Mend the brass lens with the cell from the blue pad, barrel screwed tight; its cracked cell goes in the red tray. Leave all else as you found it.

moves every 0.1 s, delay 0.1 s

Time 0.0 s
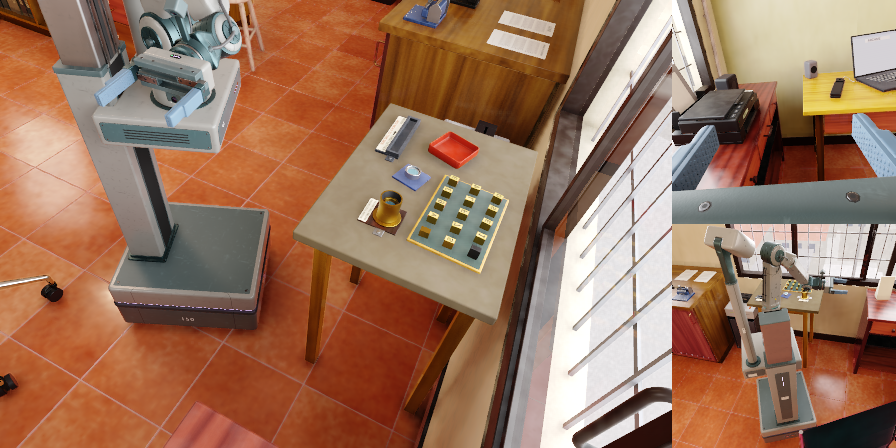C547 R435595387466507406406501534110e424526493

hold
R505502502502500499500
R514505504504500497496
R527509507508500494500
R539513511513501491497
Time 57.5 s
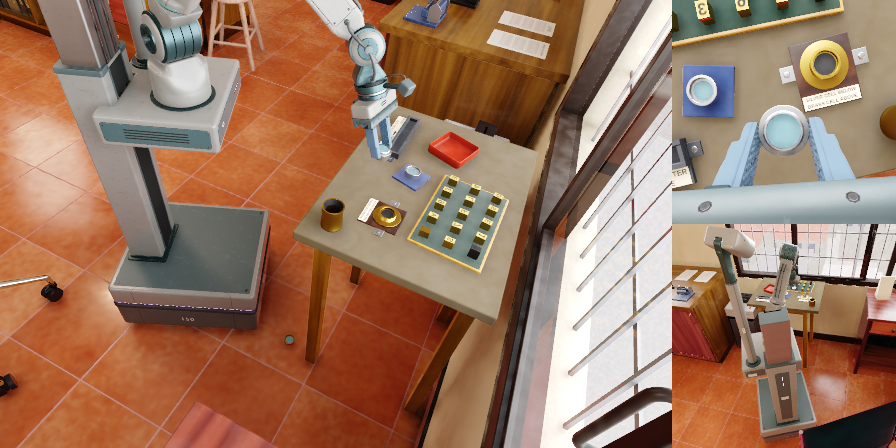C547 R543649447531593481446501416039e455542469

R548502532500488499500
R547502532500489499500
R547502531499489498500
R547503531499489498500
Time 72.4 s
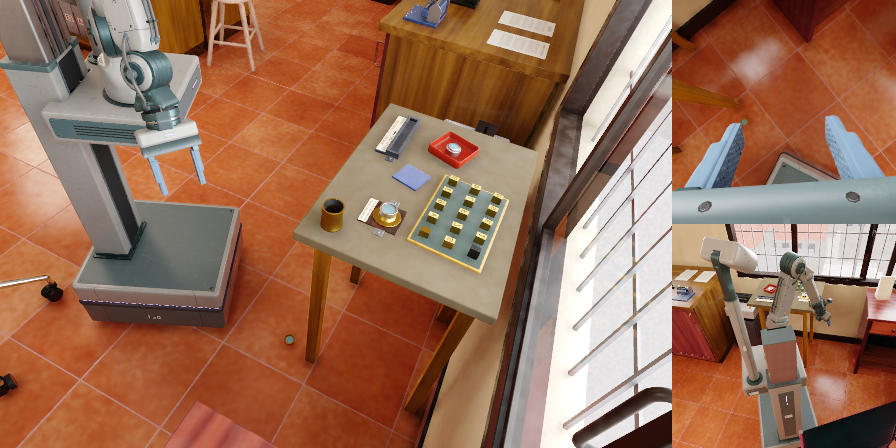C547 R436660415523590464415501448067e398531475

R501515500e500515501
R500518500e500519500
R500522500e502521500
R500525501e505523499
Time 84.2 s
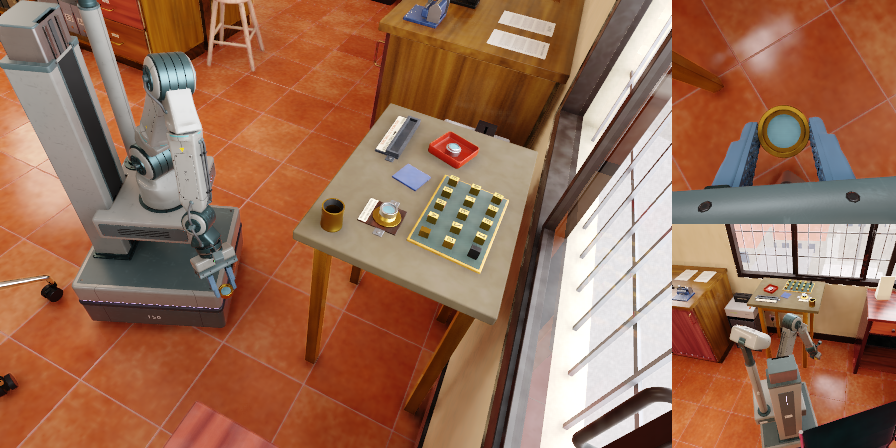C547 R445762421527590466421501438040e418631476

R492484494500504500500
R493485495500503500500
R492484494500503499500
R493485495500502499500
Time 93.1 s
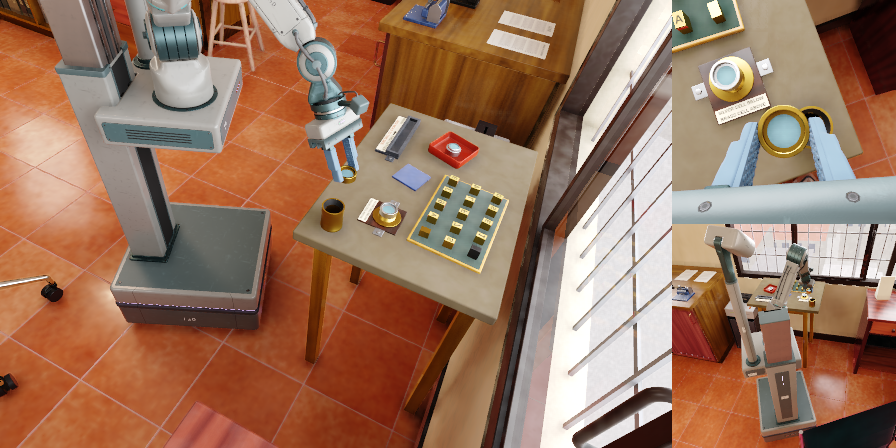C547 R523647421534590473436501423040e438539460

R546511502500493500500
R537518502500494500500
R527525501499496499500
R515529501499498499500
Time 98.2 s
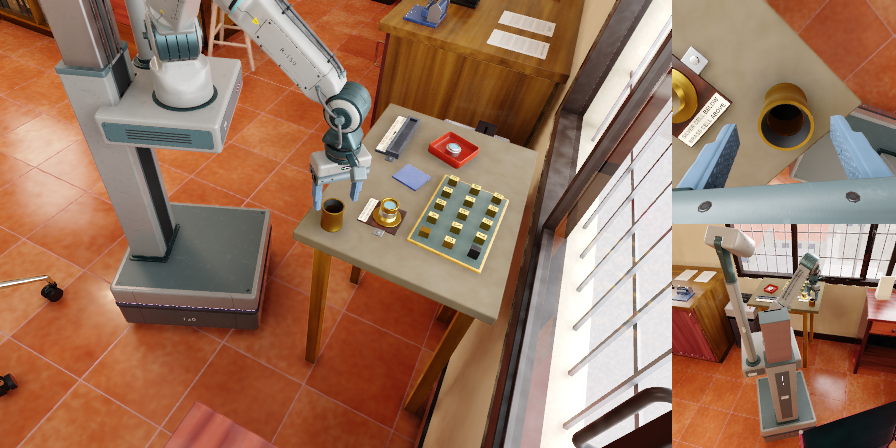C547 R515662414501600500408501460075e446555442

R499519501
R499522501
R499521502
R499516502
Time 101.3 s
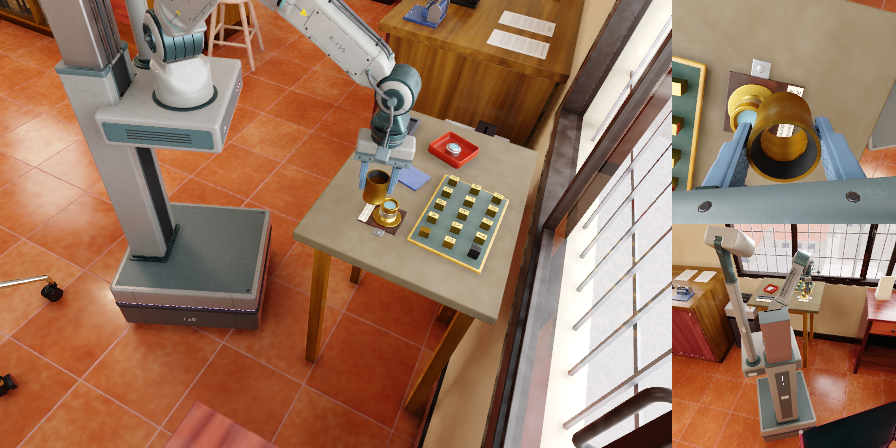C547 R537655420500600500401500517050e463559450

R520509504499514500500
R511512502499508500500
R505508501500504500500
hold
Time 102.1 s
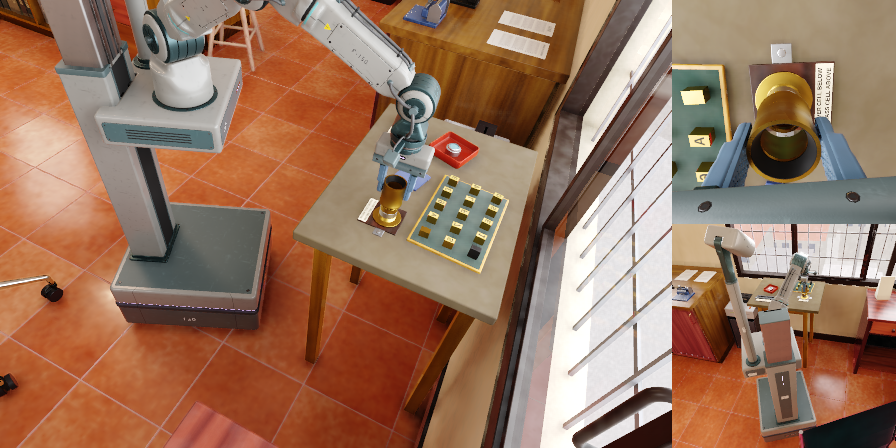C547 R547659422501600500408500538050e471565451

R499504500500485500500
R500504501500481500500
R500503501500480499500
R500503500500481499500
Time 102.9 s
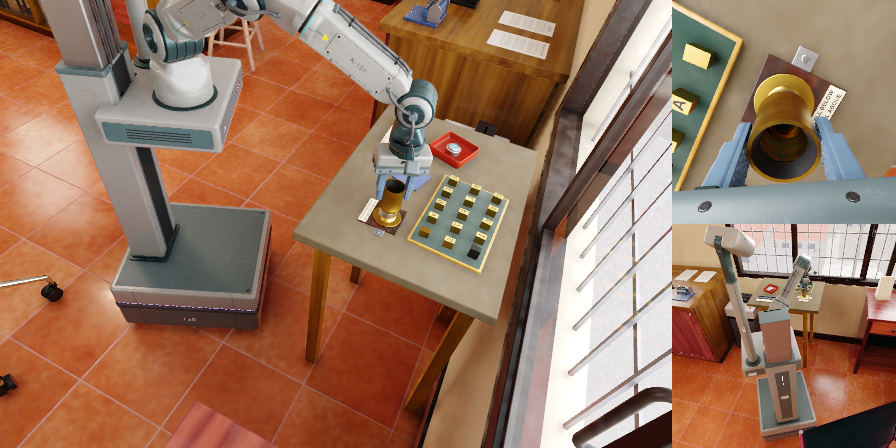C547 R547662422501600500401501488050e469568447

R500499500500496500500
hold
hold
R499503501500492500500
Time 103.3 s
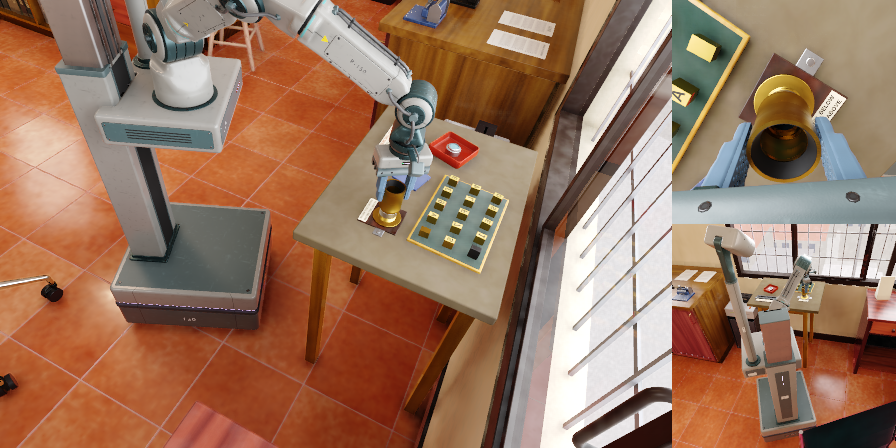C547 R547663422501600500402501482050e469568446

R499507501500484500500
R500507501500481500500
R500504500500480500500
R500502500500480500500
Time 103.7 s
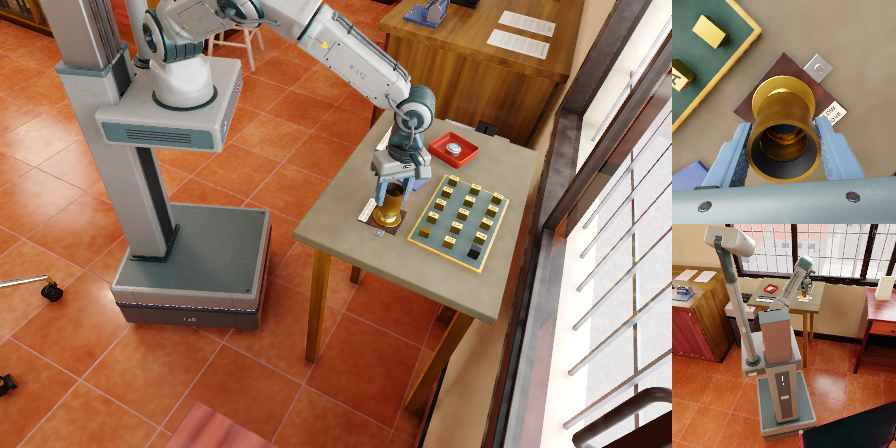C547 R546665423501600500408501460050e469570445

R499501500500481500500
R500501500500481500500
R500501501500482500500
R500501500500489500500
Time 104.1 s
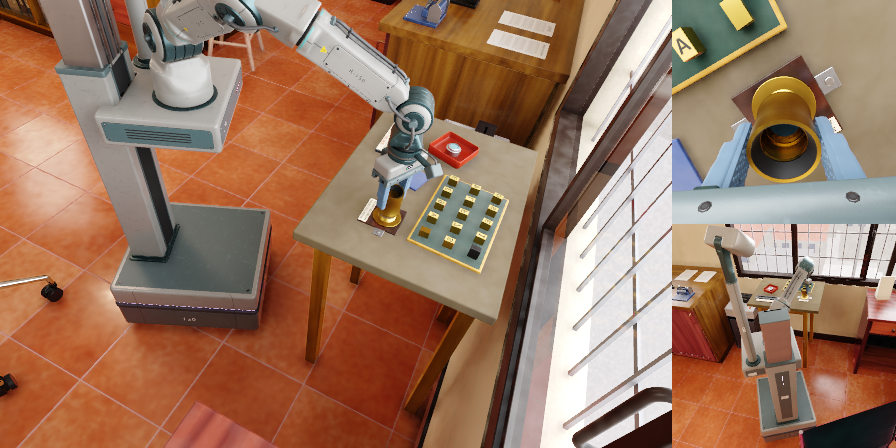C547 R546666423501600500424500435050e468571443

hold
hold
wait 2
R500502500500508500500
R500506500500516500500
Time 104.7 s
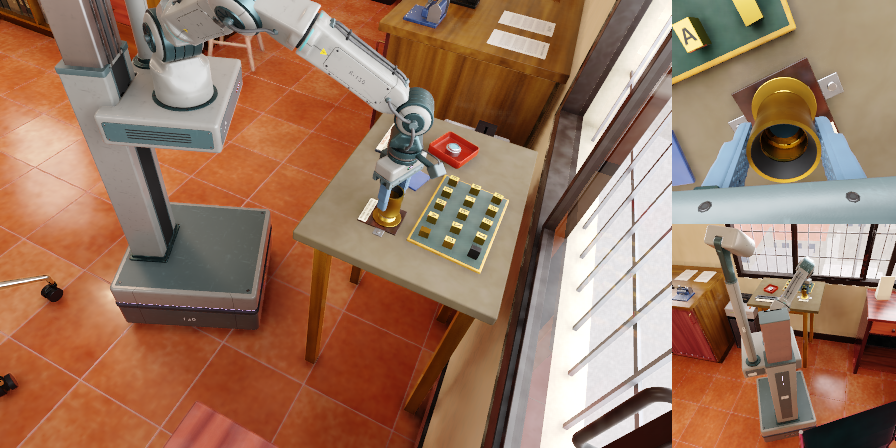C547 R546666423501600500428500431050e468572442

R500506501500519500500
R500504501500519500500
R500501500500519500500
R500501500500520500500
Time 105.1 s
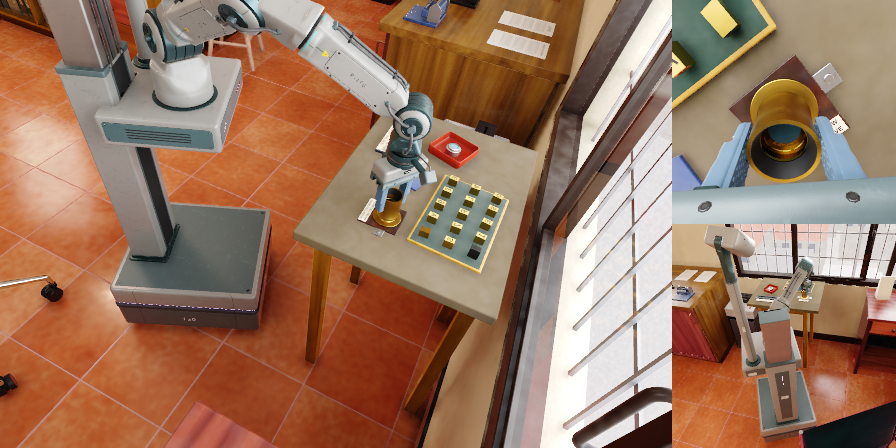C547 R546669423501600500413501451050e470572443

R500501500500520500500
R500501500500518500500
R500500500500511500500
hold
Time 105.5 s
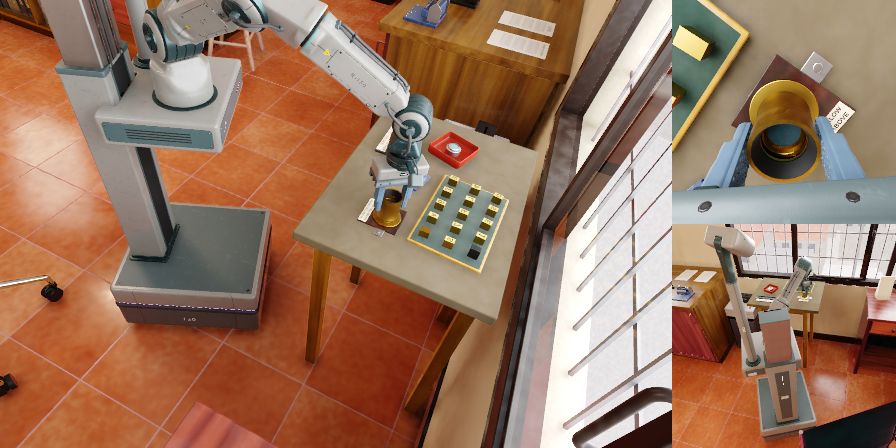C547 R547670423501600500402501478050e471571445

hold
R500500500499512500500
R500501500499525500500
R500501500500538500500
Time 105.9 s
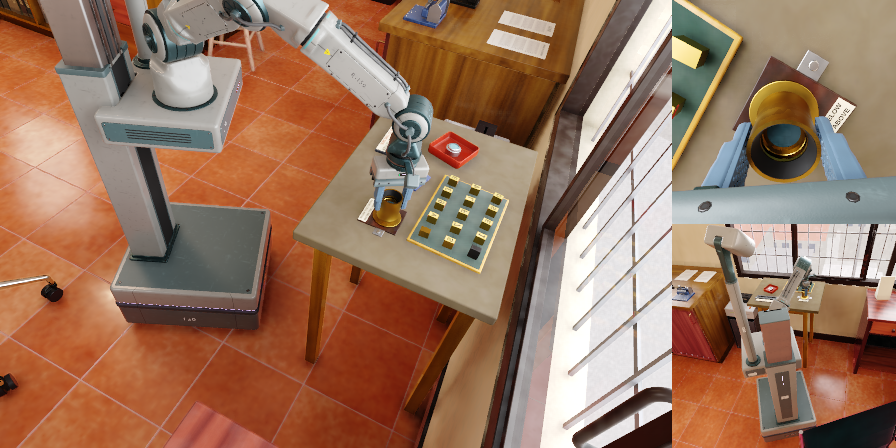C547 R546670423501600500401501488050e471571446

R500501500500548500500
R500501500500552500500
R500501500500553500500e507498509
R500501500500553500500
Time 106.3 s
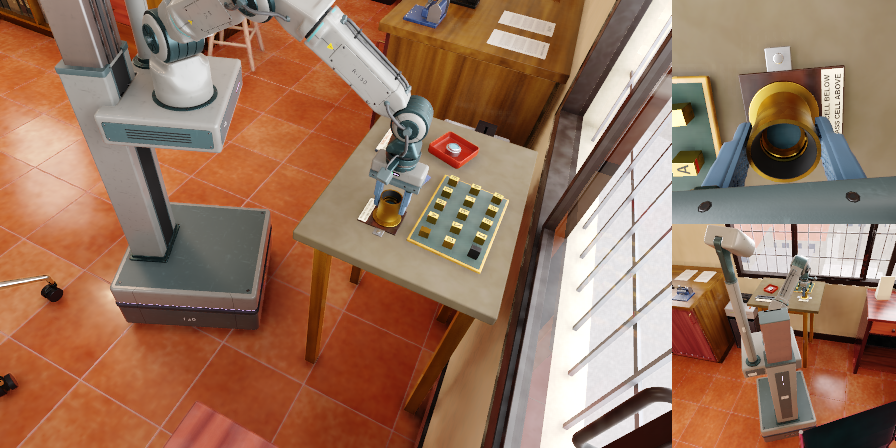C547 R547671423501600500414501551050e474569451

R500501500500553500500
R500501500500553501500
R500501499500553501500
R500501499500553501500
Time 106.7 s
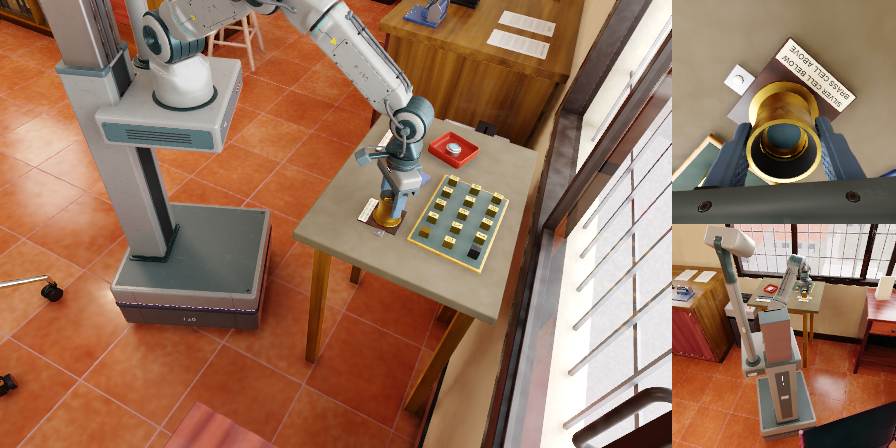C547 R547671423501600500475500597050e477568456

R500501499500553501500
R500501499500552501500
R500501499500552501500
R500501499500553500500
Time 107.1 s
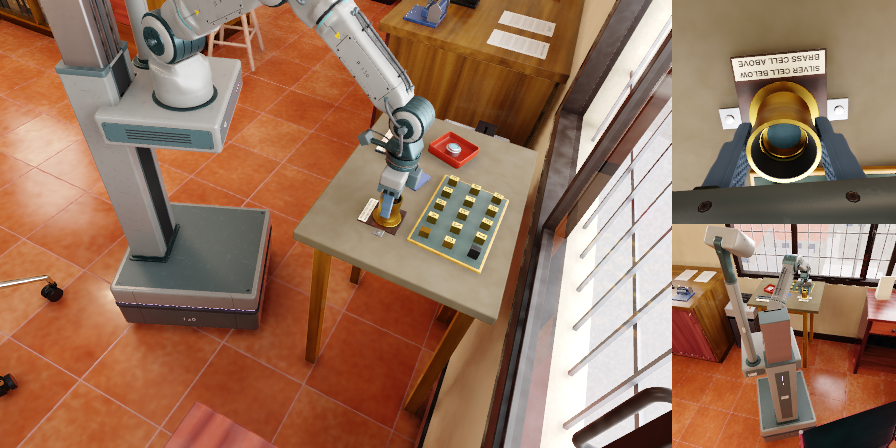C547 R547671423501600500551500586050e481567461

R500500499500553500500
R500500499500553500500
R500500499500553500500
R500500500500553500500
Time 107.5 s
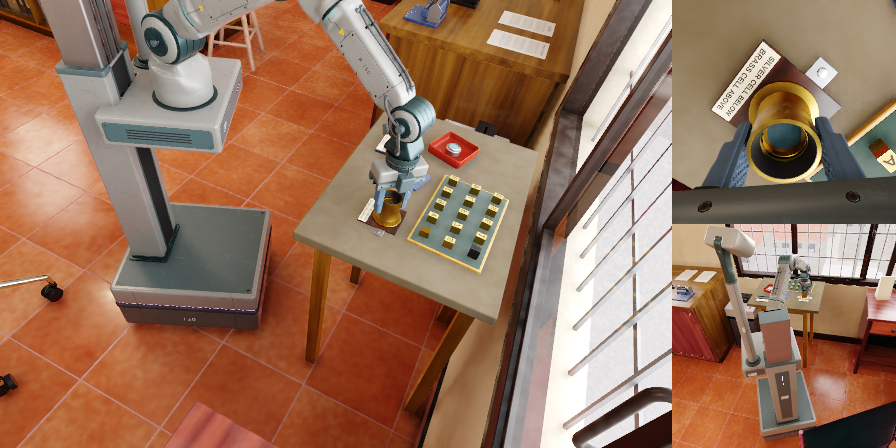C547 R546671422501600500597499525050e485567467

R500500500500553500500
R500500500500553500500
R500500500500552500500
R500500500500552500500
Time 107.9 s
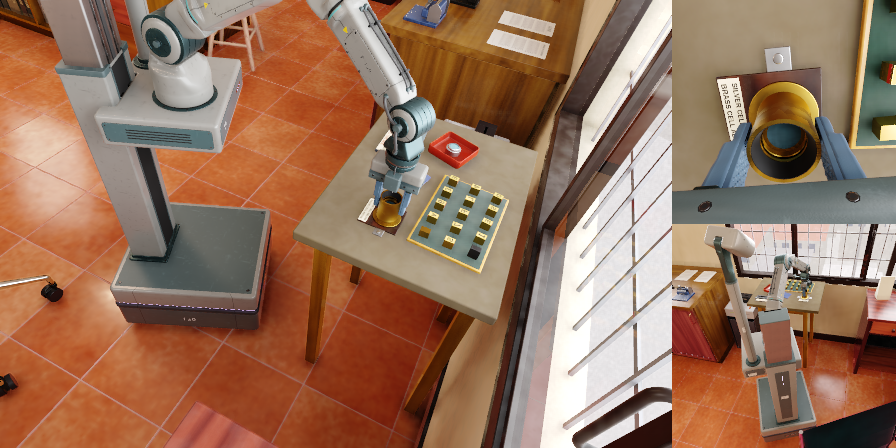C547 R546671423501600500586499449050e489568473

R500499500500553500500
R500499500501553500500
R500499500501553500500
R500499500501553500500
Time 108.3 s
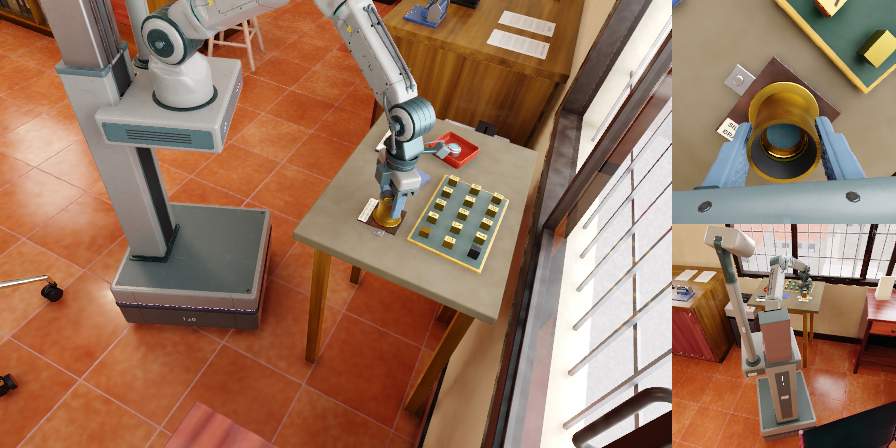C547 R546671423501600500525499403050e492571479

R501499500501551500500
R501499500501543500500
R501499500501532500500
R501499500501518500500
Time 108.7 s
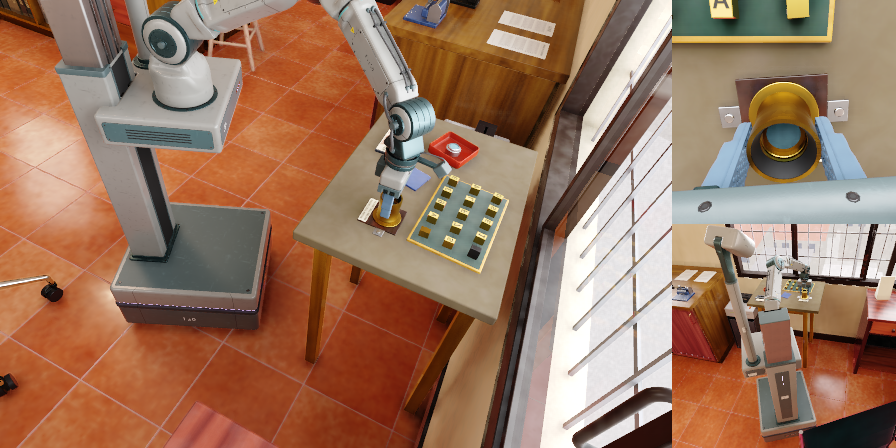C547 R546671423501600499454500411050e496574484

hold
hold
R501499500501499500512
hold
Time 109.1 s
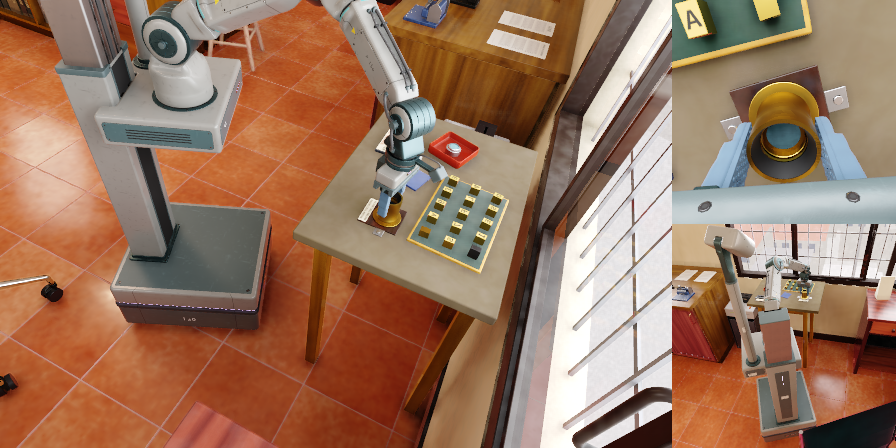C547 R546671423501600499440500420050e496575485

R500500500
hold
R499501500500498500500
R500500500500488500500
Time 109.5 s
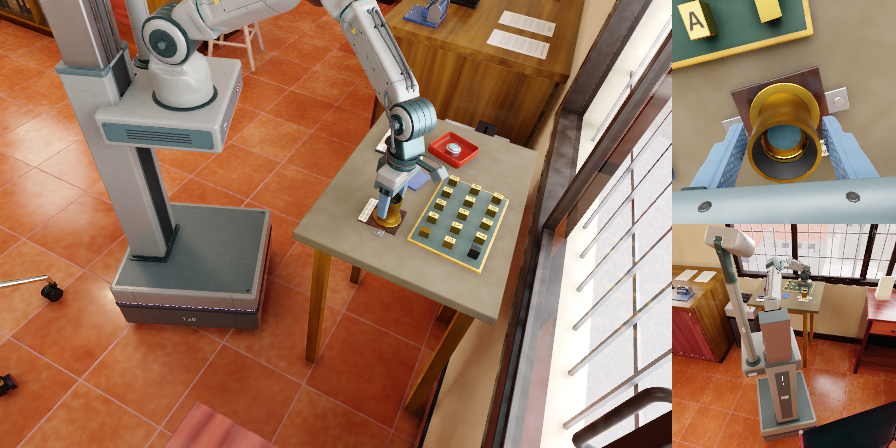C547 R546671423501600500441500419062e496575485

R500499500500475500500
R500498500500461500500
R499499499500452500500
R500499499500447500500
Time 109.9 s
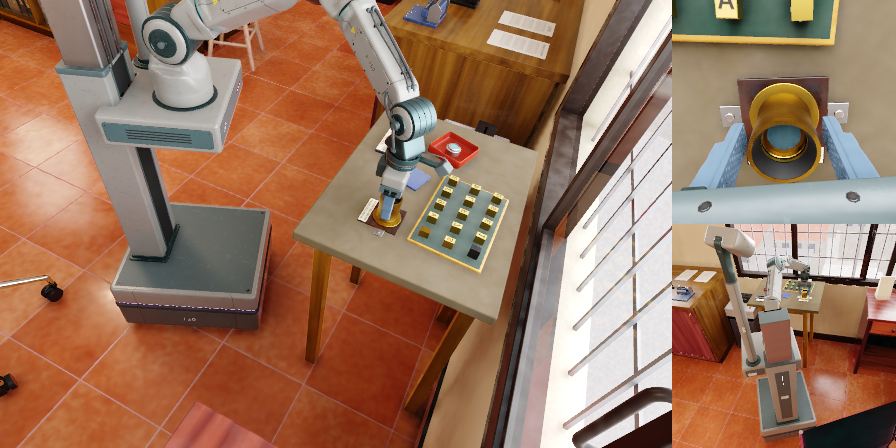C547 R546671423500600500471500404062e495573483

R500500500500446500500
R500500501500446500500
R499500500500447500500
R499500500500447500500
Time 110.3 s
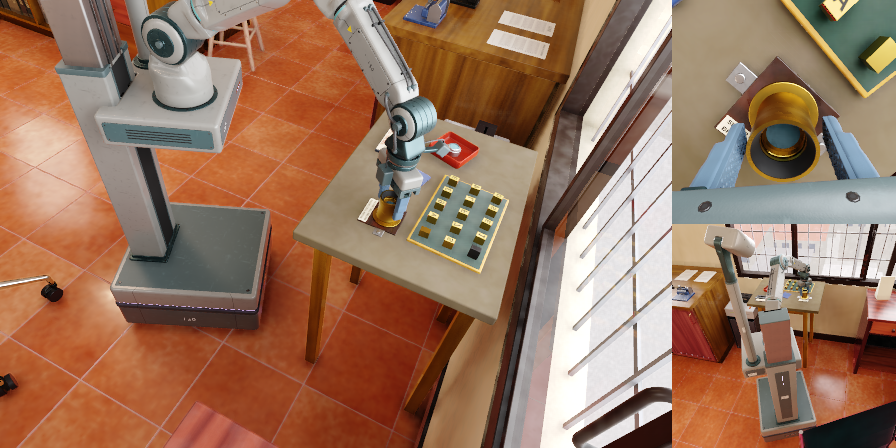C547 R546671423500600500548499412062e491570478

R500500500501446500500
R500500500501446500500
R500500500500446500500e488496483
R500500500500446499500
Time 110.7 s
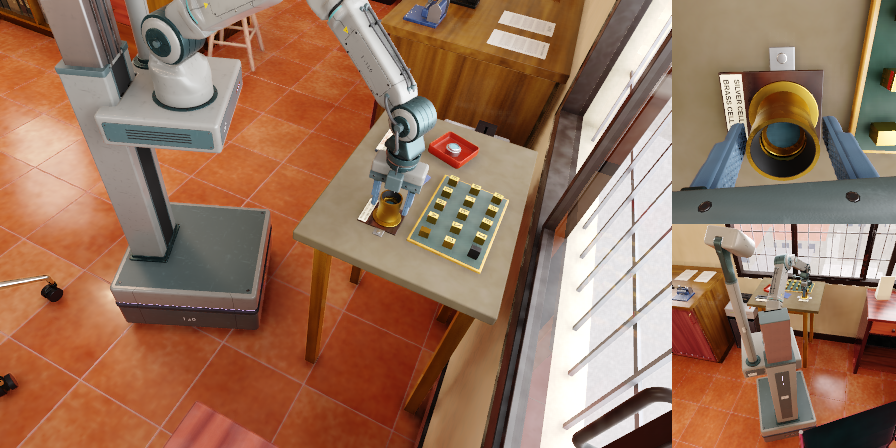C547 R546671422500600500596500473062e488568472

R500499500500446500500
R500500500500447500500
R500500501500447500500
R499500500501446500500
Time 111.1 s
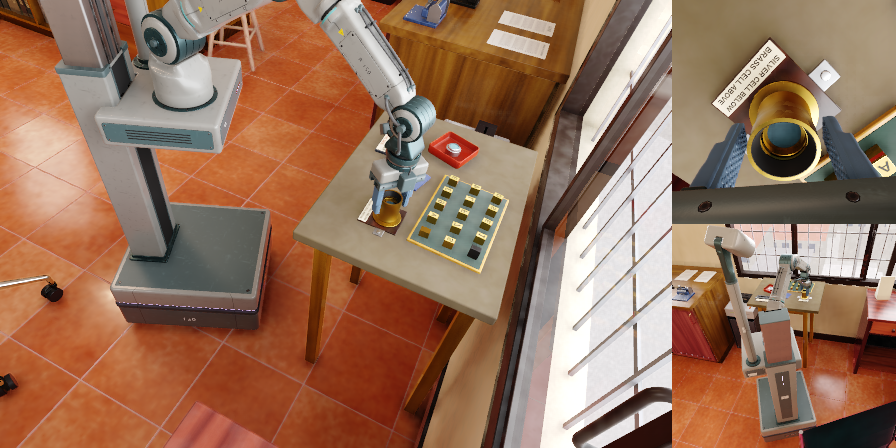C547 R547671423501600500587499550062e483567465

R500500500501446500500
R500501500500446500500
R500500500500446500500
R500500500500447500500
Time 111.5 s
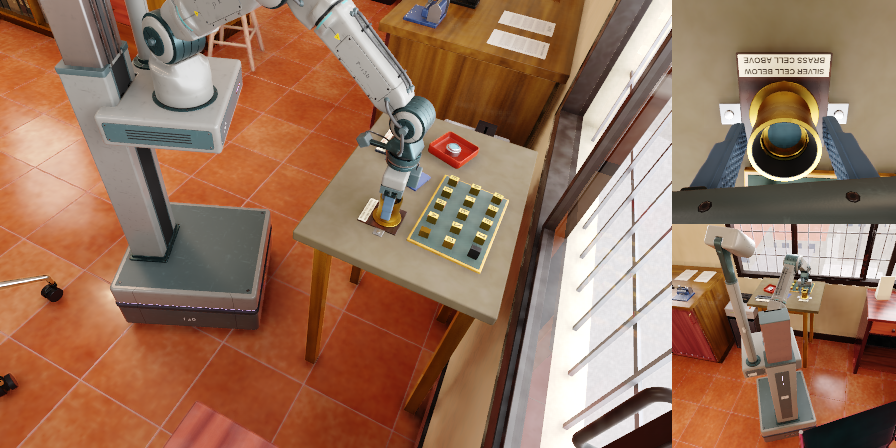C547 R546671422501600500524500597062e480567459

R500500500500447500500
R499501501500446500500
R499500500500446500500
R500500500500446500500
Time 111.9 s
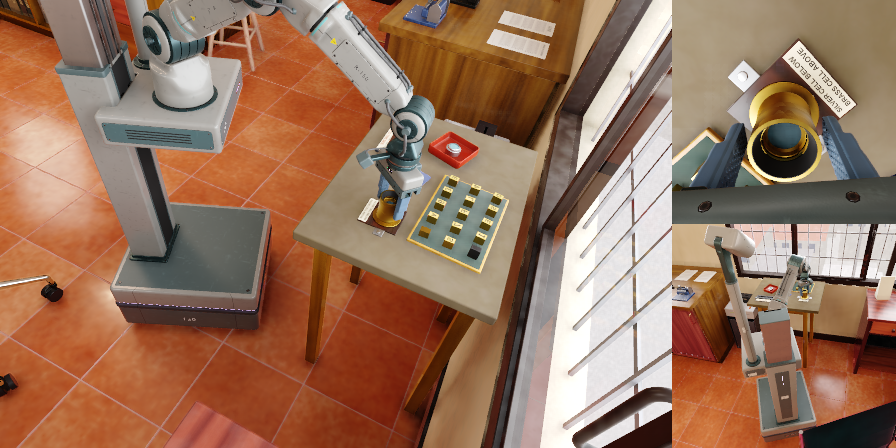C547 R546671423501600500448500585062e476568454

R501500500501446500500
R500500500501446500500
R499500500500447499500
R500500501500447499500
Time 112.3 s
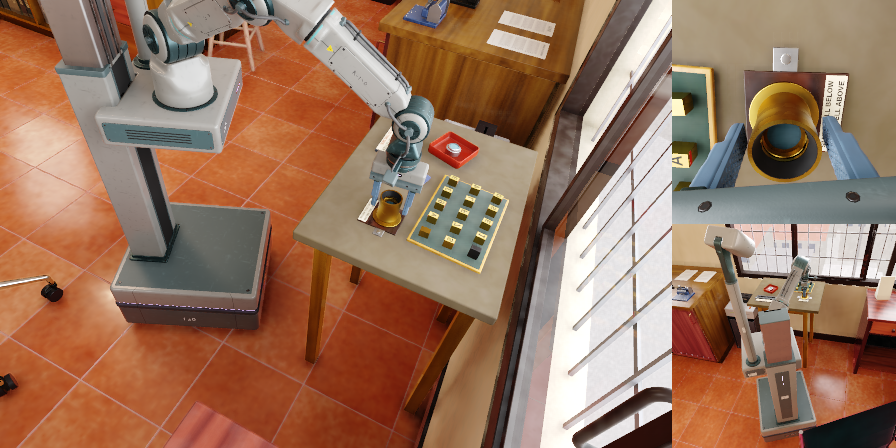C547 R546670422500600500402500522062e473571448

R500500500500446500500
R500501500500446500500
R500501500501448500500
R500500500501456500500
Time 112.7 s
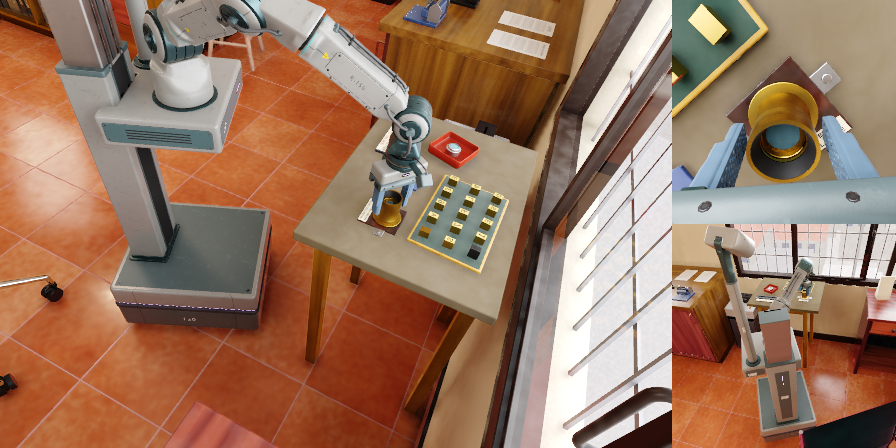C547 R546671422501600500416500446062e470573443

R500500500500467500500
R500500500500482500500
hold
hold
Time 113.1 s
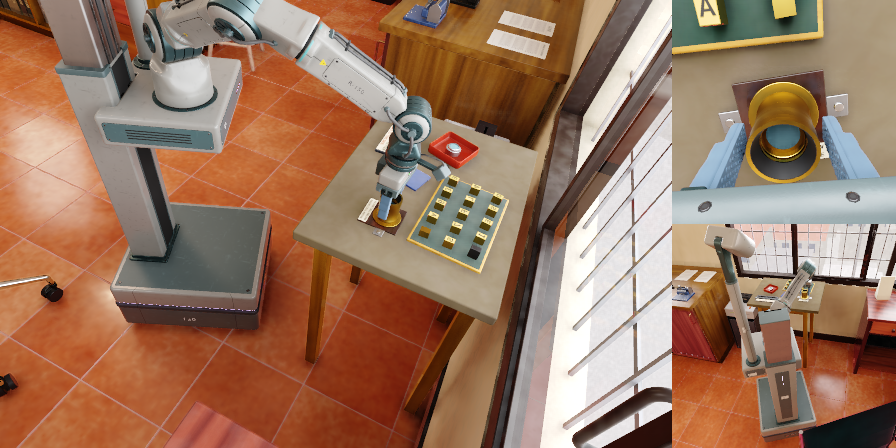C547 R546671422501600500452500412062e468576440

hold
R500500501500500500460
R500500501500502500460
R500499500500512500460
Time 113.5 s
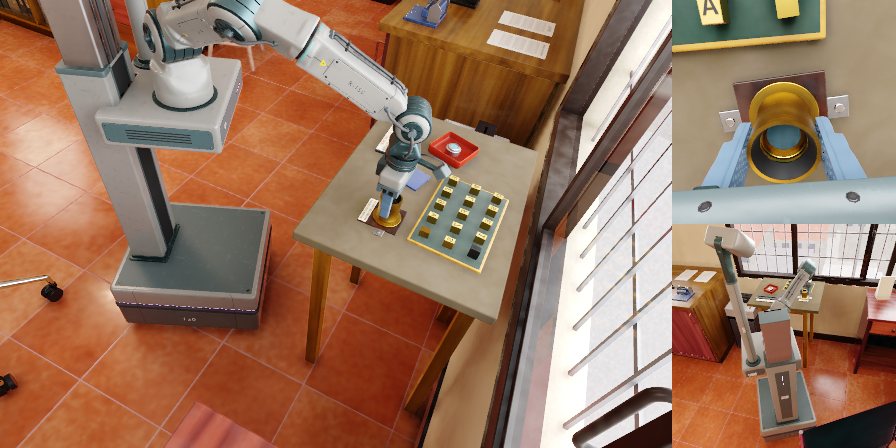C547 R546671422500600500452500412049e468576440

R500499500500525500490e501497502
R500499500500539500490
R500499500499549500490
R500499500499553500500
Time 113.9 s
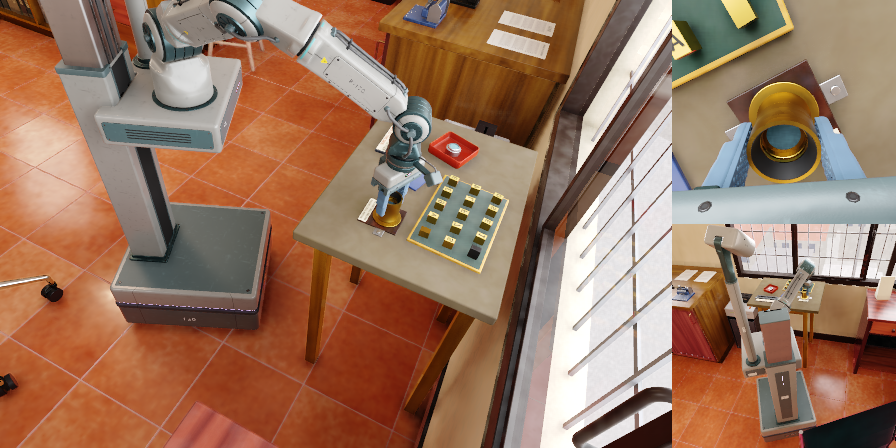C547 R546671422501600500420501441049e469574441

R500499500499553500500
R500499500499553500500
R500499500499554501500
R500499500499554501500
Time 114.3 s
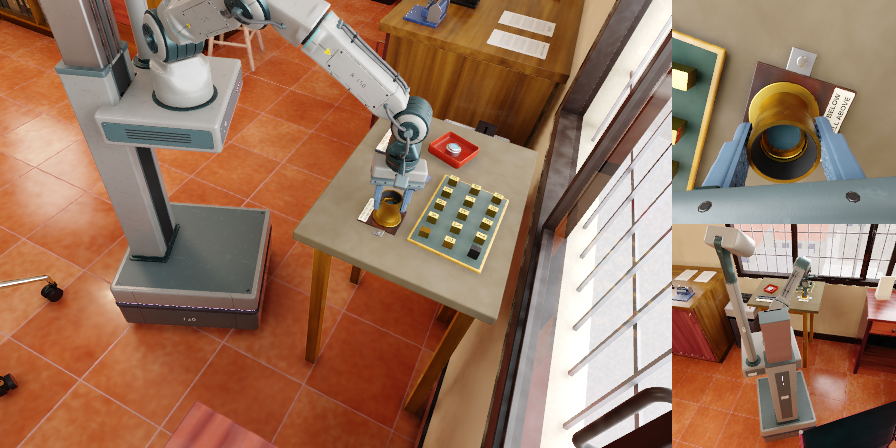C547 R546671423501600501401501515049e472571446

R499499500500554501500
R499499500500554501500
R499499500500554501500
R500499500500554501500
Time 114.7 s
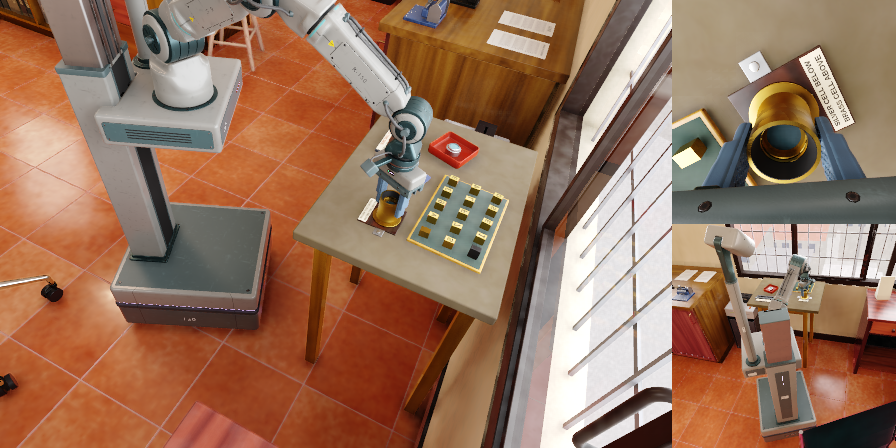C547 R546671423502600500442501582049e475568452

R500499500500553501500
R500499500500553501500
R500499500501554501500
R500499500501554501500
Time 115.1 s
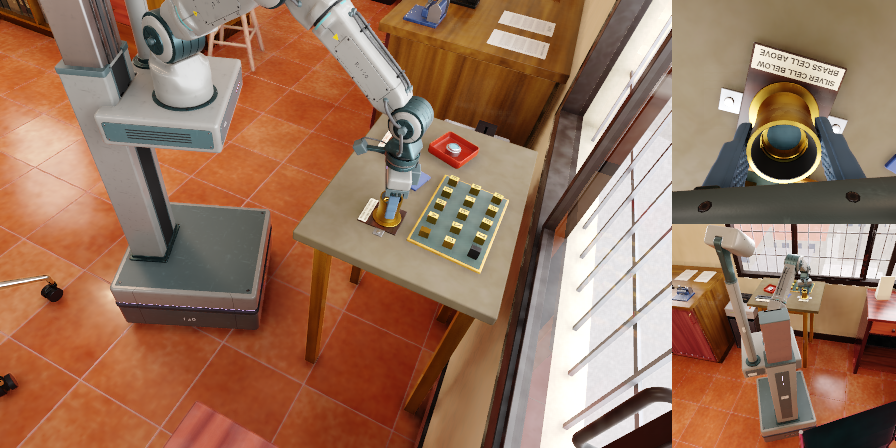C547 R546671423502600500518500598049e479567459

R500499500501554501500e508501510
R500499500501554501500
R500499500501554501500
R500499500501553500500
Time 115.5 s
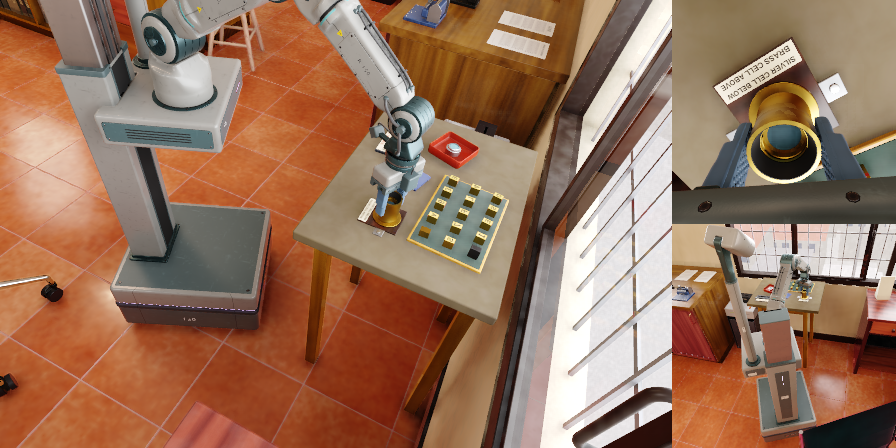C547 R546671423501600499583499555049e483567464

R500498500501553500500
R500498500501554500500
R500498499501554500500
R500498499501554500500
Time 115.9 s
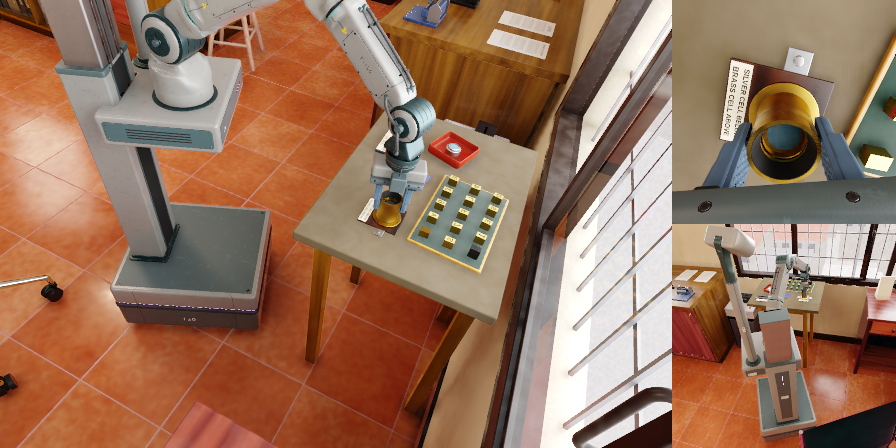C547 R546671423501600500598499479049e487568470

R500498499500554500500
R500498499500554500500
R500498499500554500500
R500498499500553500500
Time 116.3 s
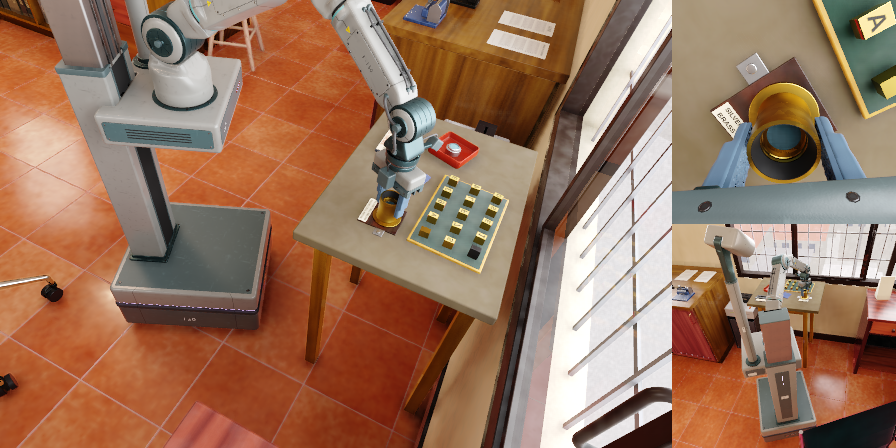C547 R546671423501600500553499415049e491569476

R500498499500553500500
R500498499500554500500
R501498499500553500500
R501498499500544500500
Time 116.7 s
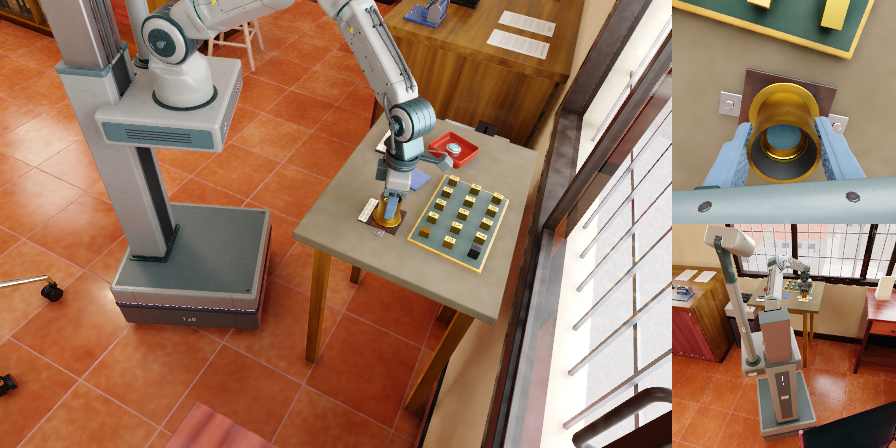C547 R546671423501600500477500403049e494572482

R501498499500533500513
R501497499500518500500
hold
hold
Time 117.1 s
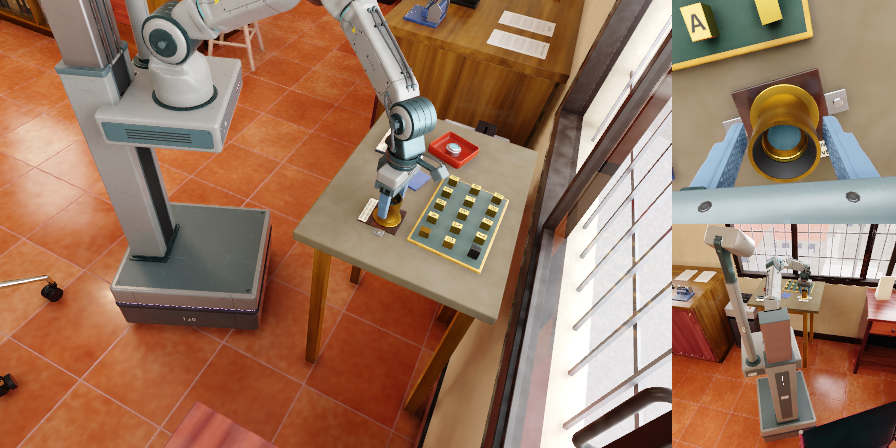C547 R547671422501600500441500420062e496574485

R499502500501498500500
R499501500500488500500
R499501500500475500500
R499500501500461500500
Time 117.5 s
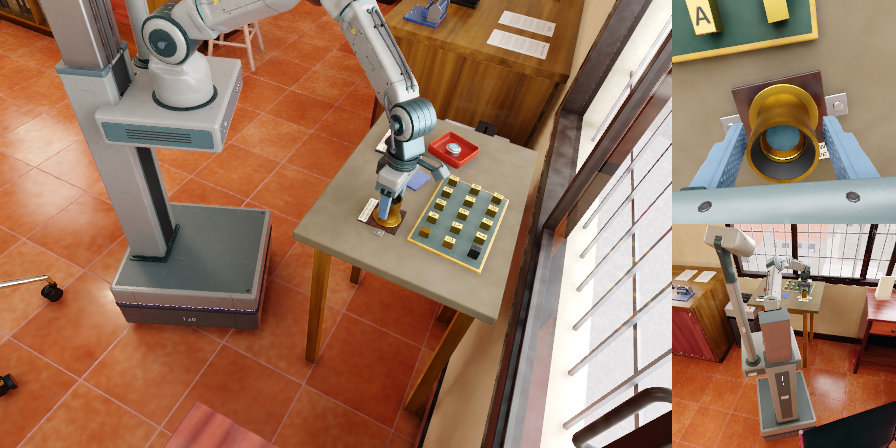C547 R547671422501600500451500413062e496574484

R499500500500452500500
R500500500500447500500
R500500500500446500500
R500500500500446500500
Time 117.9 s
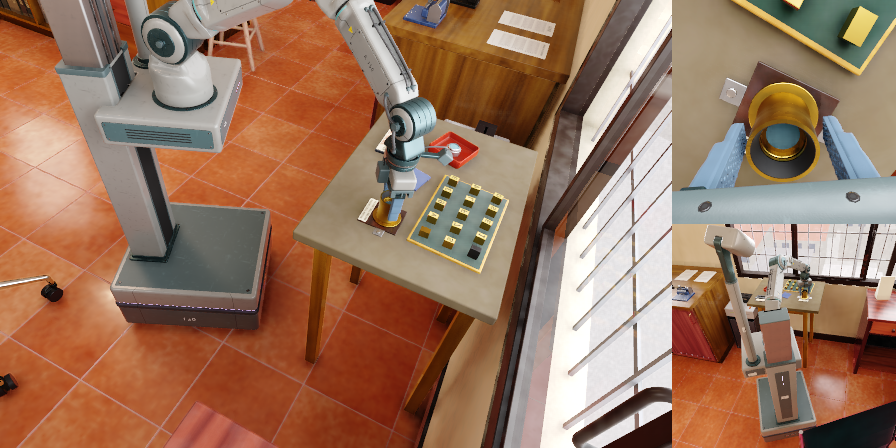C547 R546671423501600500520500402062e493571480

R499500500500446500500
R499500500500446500500
R500500500500447500500
R500500500500447500500
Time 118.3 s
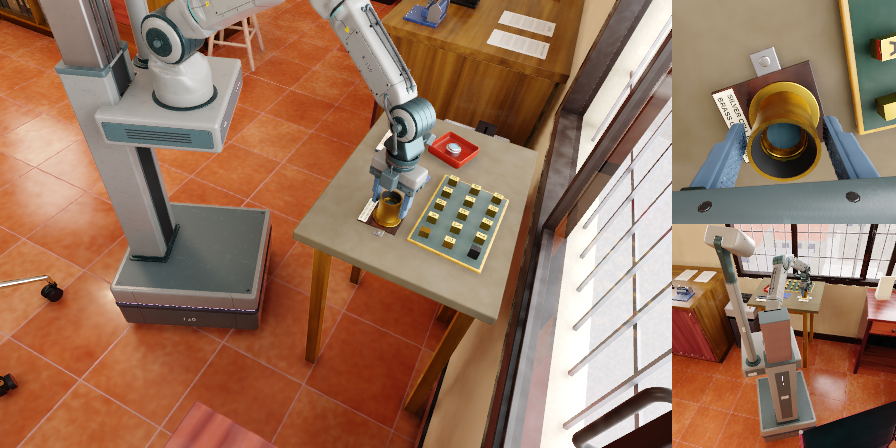C547 R546671423501600500584499446062e490569475

R500500500500446500500
R500500500501446500500
R500500500501446500500
R500500500500446500500e488498484
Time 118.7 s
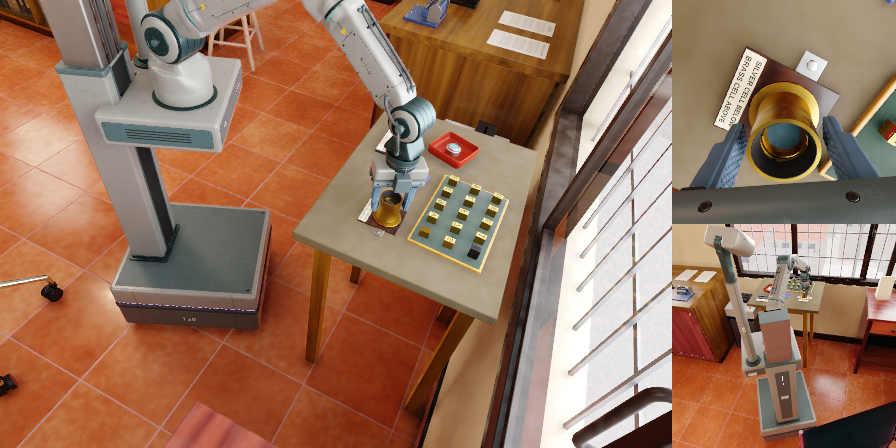C547 R546671422501600500597499522062e486568469

R499500500500447500500
R499500500500447500500
R500500500500446500500
R500500501500446500500
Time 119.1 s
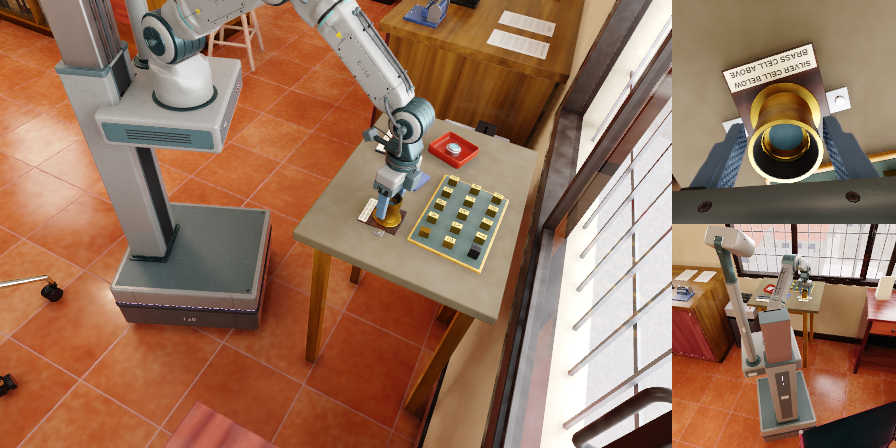C547 R546671422501600500552500585062e482567462

R500500500501446500500
R500500500501446500500
R500500500500447500500
R500500501500447500500
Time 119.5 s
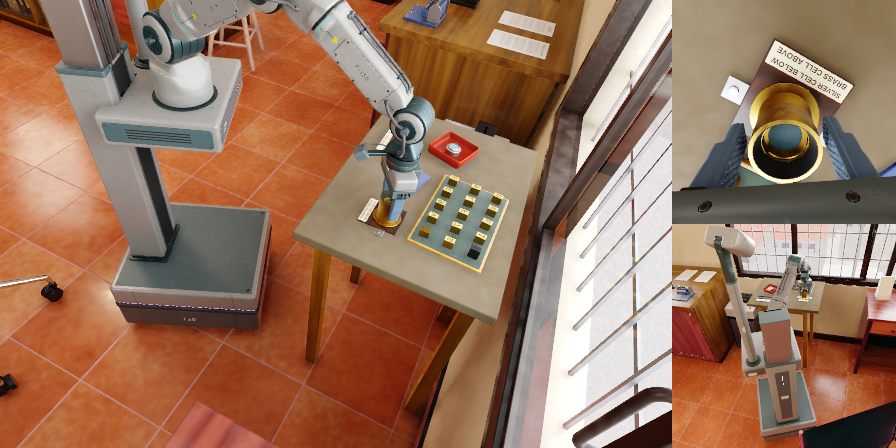C547 R546671422501600500475500597062e478568456

R500500500500446500500
R500500499500446499500
R500500500501446499500
R500500501500446500500
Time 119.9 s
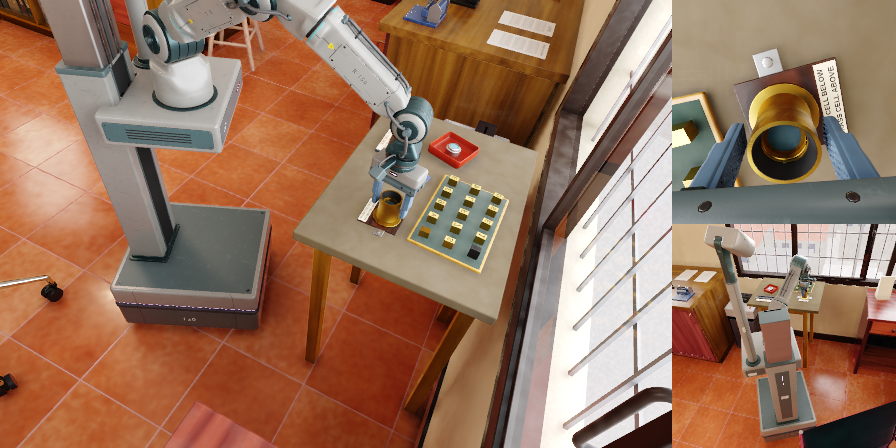C547 R546671422501600500413501550062e475569451

R500501500500446500500
R500501501500447500500
R500500500500447500500
R500500500500446500500
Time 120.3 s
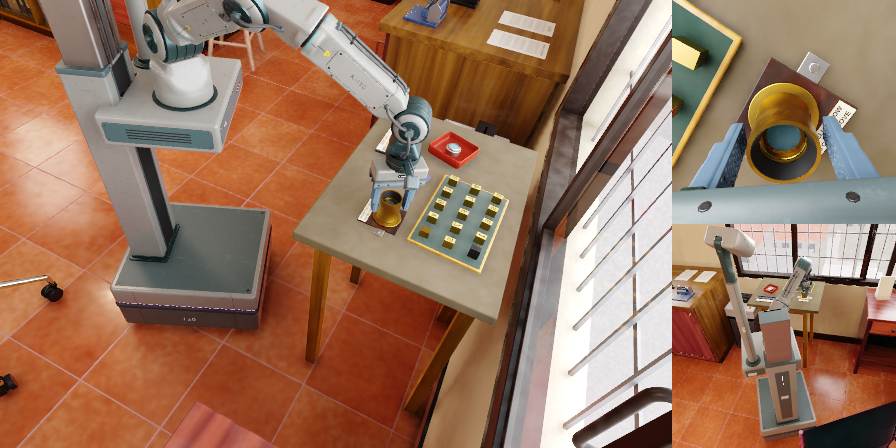C547 R546671422501600500404501473062e471572445

R500500500501448500500
R500500500501456500500e492509488
R500500500500467500500
R500500500500482500500
